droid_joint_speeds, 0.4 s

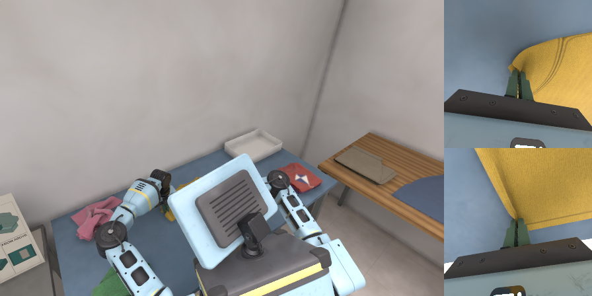R joints 144 3 -89 110 105 -87 90, 359 61 14, 1 -1 -100, 29 -96 1, 4. L joints 143 33 -100 78 102 -91 61, 627 217 15, 0 1 -100, 28 -96 0, 4. Torso joints 208. Base. Camera -155 236 911, 76 -30 -57, -35 -94 2

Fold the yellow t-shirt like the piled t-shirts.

[-0.01, 0.05, 0.04, 0.02, 0.01, 0.02, -0.02, 0.95, 0.03, -0.01, 0.02, 0.00, 0.01, -0.03, 0.02, 0.95, 0.000, 0.000, 0.000, 0.000]
